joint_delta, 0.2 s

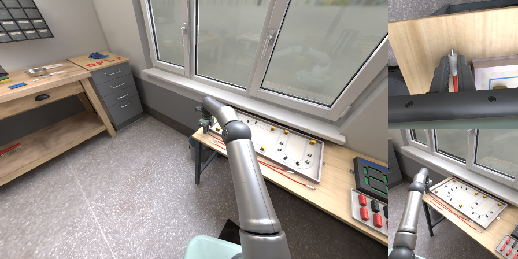R joints -16 65 14 45 -13 72 -39, 704 254 14, 0 0 -100, 90 -43 0, 11. Torso joints 350. Base. Camera 14 170 658, 72 17 -67, 23 -97 0

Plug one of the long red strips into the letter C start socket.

R500489501493502518498490
